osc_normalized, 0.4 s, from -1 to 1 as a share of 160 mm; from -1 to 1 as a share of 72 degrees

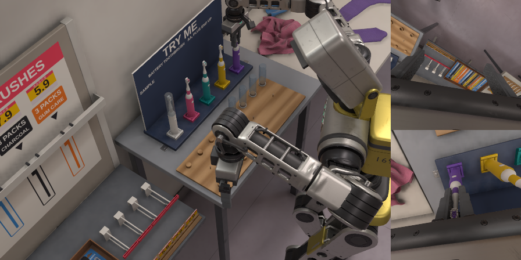R 478 -483 160, 0 0 -100, 37 93 0, 12. L 292 341 476, 0 0 -100, 0 100 0, 110. Base. Camera 114 1000 1514, 23 -59 -77, -96 -27 -8

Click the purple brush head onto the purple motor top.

[0.003, 0.000, 0.051, 0.000, 0.000, 0.000, 0.99, 0.000, 0.000, 0.000, 0.000, 0.000, 0.000, -1.00, 0.000, 0.000, 0.000]
